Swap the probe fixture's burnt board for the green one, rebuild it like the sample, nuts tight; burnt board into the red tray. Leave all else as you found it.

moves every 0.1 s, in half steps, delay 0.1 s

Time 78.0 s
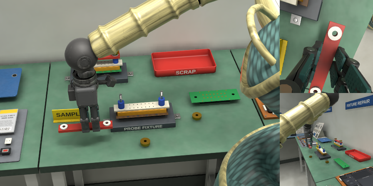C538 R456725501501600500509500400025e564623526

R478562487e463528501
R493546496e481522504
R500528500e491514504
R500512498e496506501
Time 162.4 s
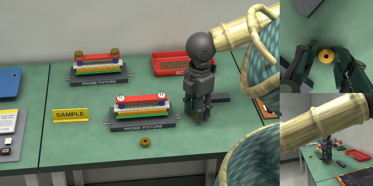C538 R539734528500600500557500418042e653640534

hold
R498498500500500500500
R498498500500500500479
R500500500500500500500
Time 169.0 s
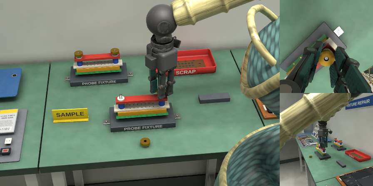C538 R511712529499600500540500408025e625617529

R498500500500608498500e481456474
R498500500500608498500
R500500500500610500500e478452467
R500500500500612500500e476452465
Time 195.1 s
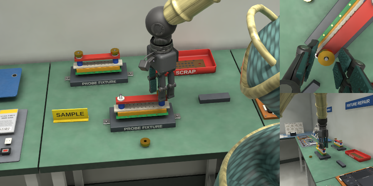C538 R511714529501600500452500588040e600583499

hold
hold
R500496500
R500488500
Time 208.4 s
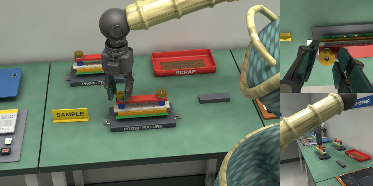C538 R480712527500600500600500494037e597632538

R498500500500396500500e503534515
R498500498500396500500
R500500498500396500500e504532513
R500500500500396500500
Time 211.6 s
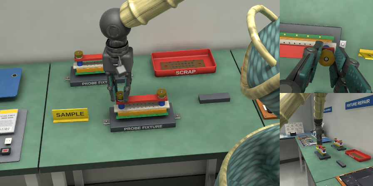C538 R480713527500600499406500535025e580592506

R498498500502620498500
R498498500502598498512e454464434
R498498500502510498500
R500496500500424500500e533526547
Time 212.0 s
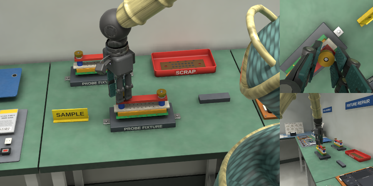C538 R480713526500600500445500583036e572586495

R502500500500386500500e551544573
R502502500500380500500
R498500498500382500500e542552567
R498500498500382500500
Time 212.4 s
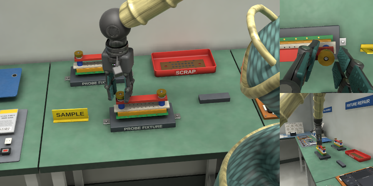C538 R480712526500600500400500505037e583596511

R500502502498382500500e535556560
R500500500498386500500e531556557
R500500500500388500500
R500500498500386500500e524550544
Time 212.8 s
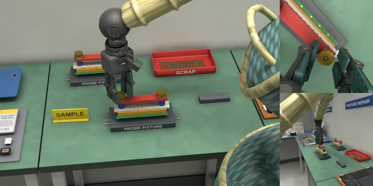C538 R480712527500600500432500427037e590607522

R498500498500388500500
R500502502500392500500e519550536
R500500500500392500500
R500500498498390500500e514548531
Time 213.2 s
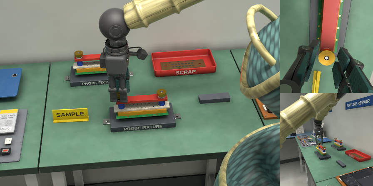C538 R480712527500600501509501400037e594617530

R498500498498392500500
R498502500500392500500e511544527
R500500500500392500500
R500500498500392500500e510538520
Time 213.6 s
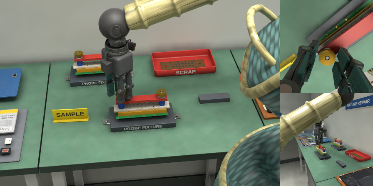C538 R480712527500600500579500438037e596627536

R498500498500392500500
R500500500500392500500e507538518
R500500500498394500500
R500500500498396500500e505538517
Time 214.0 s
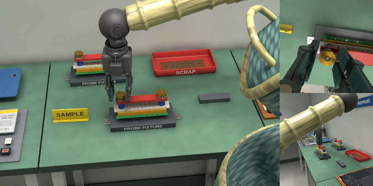C538 R480712527500600500599500514037e597634539

R498500500500398500500
R500500498500396500500e504530513
R500500498500396500500
R500500500500410500500e504528511
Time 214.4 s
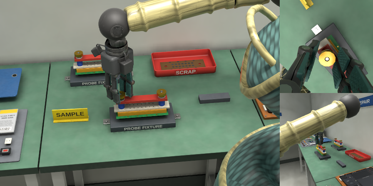C538 R480712526500600500561500580037e598641542

R498500500500448500500
hold
hold
R500500498500544500484
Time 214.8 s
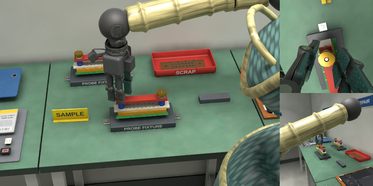C538 R480712526500600500541499591037e598643543

R500502500500588500500e500478492
R500500500500604500500
R498500498500604500500e498470487
R498500498500604500500
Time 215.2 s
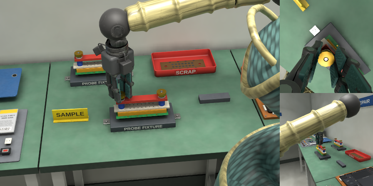C538 R480713527501600500590499543027e598637541

R498500498500604500492e496470487
R498500498500604500500
R496500497500604500500e495468485
R498500498500604500504
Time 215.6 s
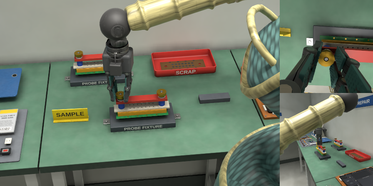C538 R480713527500600500594500467026e597630538

R498500498500606500500e491464482
R498498498500608498500e490464480
R498498498500608498500
R498498498500608498500e487458475
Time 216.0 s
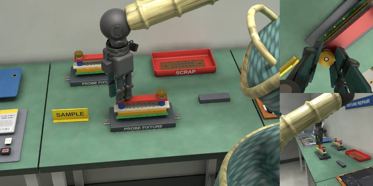C538 R480713527500600500542500409026e595622533

R498498500500610500500
R498498500500610500500e484456470
R498498500500608498500e482456468
R498498500500610498500e479454463
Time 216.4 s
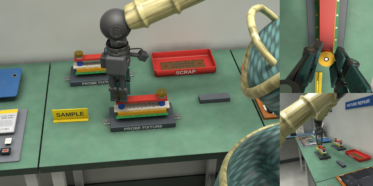C538 R480713527500600500462500407025e592613527

R498498498502614498500e476450458
R498498498502614498500
R498498498502614498500e469446449
R498498498502616498500
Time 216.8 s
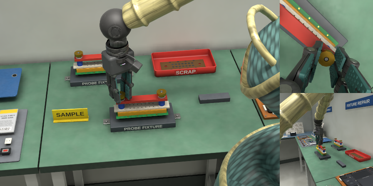C538 R480713527500600500405500468025e587602518

R498498500500618498500e461446439
R498498500500620498500
R498498500502620498500e455448430
R498498498502620498500
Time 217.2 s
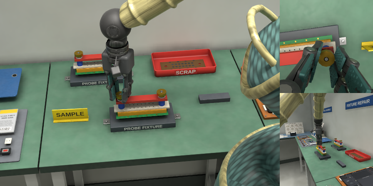C538 R480713527500600500416500554025e578591504

R498498500502602498511e454462434
R498498500500520498500
R498498500500430500500
R504500501500388500500e547540569
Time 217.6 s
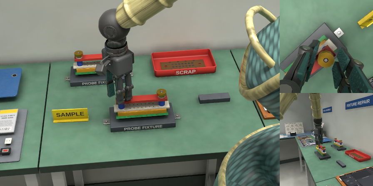C538 R480713526500600500426500568037e576589500

R502500500500380500500
R498500500500380500500e545554570
R498500500500380500500
R502502500498382500500e535556558
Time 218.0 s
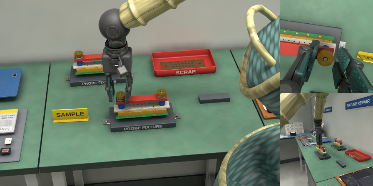C538 R480713527500600500401500485037e585599515

R500500498498384500500e532556555
R498500500500386500500
R500500500500386500500e524550544
R500500498500388500500
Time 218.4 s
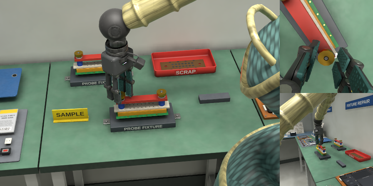C538 R480713526501600500448501415037e591611526

R500502500500392502500e519550536
R498500500500392500500
R500500500500392500500e513546529
R498500498498390500500
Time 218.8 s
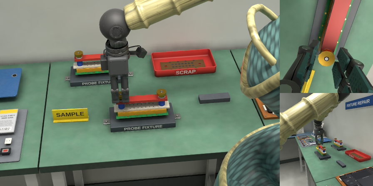C538 R480713527500600501527501404036e595621532

R500502498498390500500e509544524
R500500500500392500500e510542522
R500500500500396500500
R498500500500396500500e507534518
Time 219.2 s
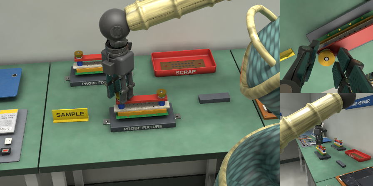C538 R480713527500600500588500453036e597629537

R498500498500396500500
R500500498500396500500e507536518
R500498500500396500500
R500500500498396500500e503536515
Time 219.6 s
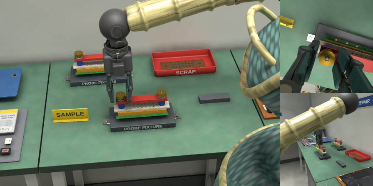C538 R480713527500600500596500529036e598636541

R498502500498398500500
R500502500500396500500e504530511
R500498498500402502500
R500500498500440500500
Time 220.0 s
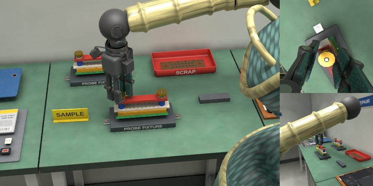C538 R480713526500600500549500587036e598643543

R498500500500478500500
hold
hold
R502500500500544500484e500494498
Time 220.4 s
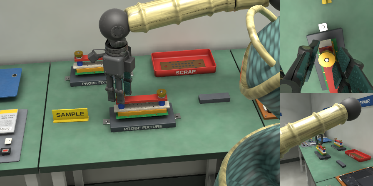C538 R480713527500600500541500591037e598643543

R500500500500588500500
R500498498500604500500e498472489
R498498498500604500500e496474489
R498498498500604500500
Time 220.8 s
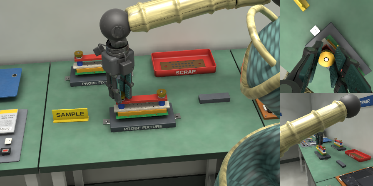C538 R480713527500600500590500543025e598638541

R498498498500604498494e495468487
R498498498500604498500
R498498498500604500500e495468485
R498498498500604500500
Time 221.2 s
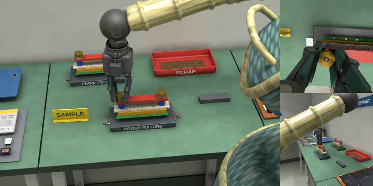C538 R480713527500600500594500467025e597631538

R498498498500606500500e491464482
R498498498500608498500e491464482
R498498498500608498500
R498498498500608498500e487458475
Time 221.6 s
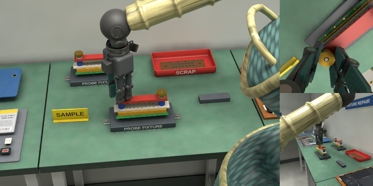C538 R480713527500600500542500409025e595623534

R498498498502610500500
R498498500502608500500e486456471
R498498500500608498500
R498498500500612498500e481452464
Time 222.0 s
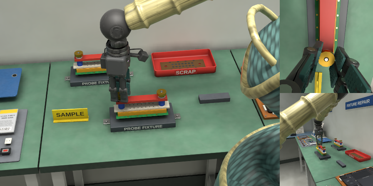C538 R480713527500600500462500407025e592614528

R498498500502614500500e479452461
R498498500502614500500
R498498500502614498500e471446451
R498498500502616498500
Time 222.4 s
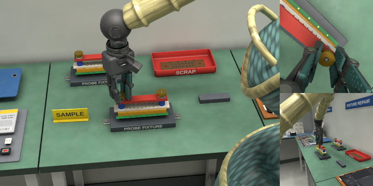C538 R480713527500600500405500468025e587603519

R498498500500618498500e463446440
R500498500500618498500e460448437
R500498500502620498500e455448432
R500498500502620498500
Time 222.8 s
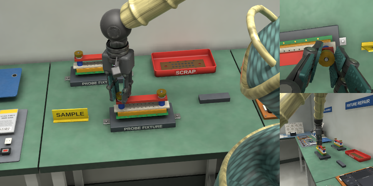C538 R480713527499600499416500554025e579592506

R500498500500604498512e452460433
R500498500500520498500
R500498500502430498500e527526540
R502500500500388498500
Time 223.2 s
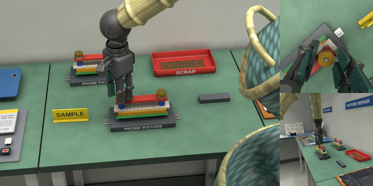C538 R480713526500600500426500567037e577590502

R500500500500380500500e545552572
R496498497500380500500
R500500500500382500500e538556563
R500502500498384500500
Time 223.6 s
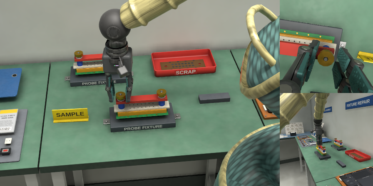C538 R480713526500600501401500484037e586601516

R500502500498386500500e530556553
R498500500500386500500
R500500500500386500500e522550541
R500500498500388500500
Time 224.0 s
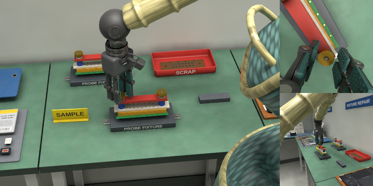C538 R480713527500600500448501415037e592612526

R500502498498390500500e518548534
R498500498498392500500
R500500500500392500500e514546529
R500500500500392502500
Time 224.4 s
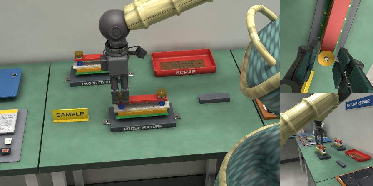C538 R480713526500600500527500404037e595622533

R500502500500392500500e511542525
R498500500500392500500
R498500498500394500500e506538520
R500500498500396500500
